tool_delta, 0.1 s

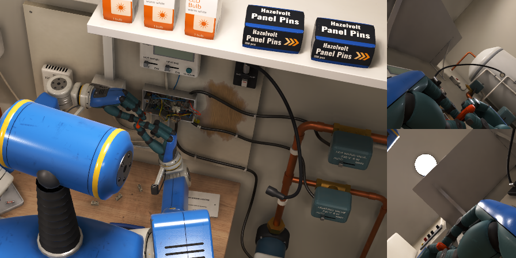R -62 1211 1193, -80 -57 19, 56 -82 -13, 1, tips 16 34 125, 20 54 125, 7 45 63. L -67 1204 1213, 81 58 -12, -56 82 13, 0, tips 16 -35 124, 17 -53 125, 7 -45 62. Camera 1515, 4 71 70, 100 -6 0

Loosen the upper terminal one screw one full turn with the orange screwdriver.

R500500500500500500503t499497500i497503500m500500500 L498500500500500500500t502465483i506531482m500500500
